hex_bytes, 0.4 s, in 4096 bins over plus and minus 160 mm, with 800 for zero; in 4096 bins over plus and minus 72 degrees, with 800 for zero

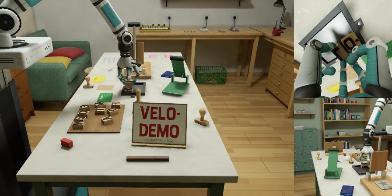R -121 496 1366, 0 100 0, -100 0 1, 33, tips 0 -44 147, 25 -8 109, 8 12 147, -8 13 147, -25 -8 108. Base. Camera 558, 0 40 91, 100 0 0

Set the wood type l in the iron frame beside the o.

80B8048A77FE80181CE37800800800800800800800800800800800800800800800800800800
